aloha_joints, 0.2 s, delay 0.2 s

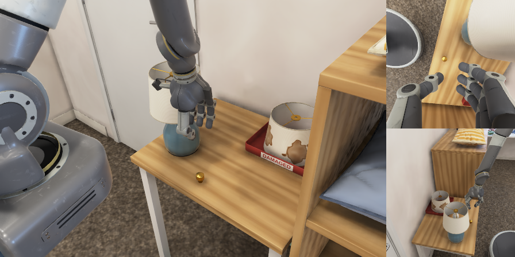R joints 9 38 10 124 -30 12 15, 533 0 223, 16 2 -99, 98 10 16, 31, tips 0 -28 176, 30 26 178, 0 26 178, -30 26 178. Torso joints 908. Camera -106 -438 786, 66 46 -59, 53 -85 -7
[0.163, 0.661, 0.168, 2.166, -0.520, 0.205, 0.267, 0.20, 0.000, -0.028, 0.176, 0.030, 0.026, 0.178, 0.000, 0.026, 0.178, -0.030, 0.026, 0.178, 0.908]

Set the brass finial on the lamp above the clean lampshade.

[0.139, 0.923, 0.145, 2.009, -0.644, 0.215, 0.106, 0.20, 0.000, -0.028, 0.176, 0.030, 0.026, 0.178, 0.000, 0.026, 0.178, -0.030, 0.026, 0.178, 0.908]
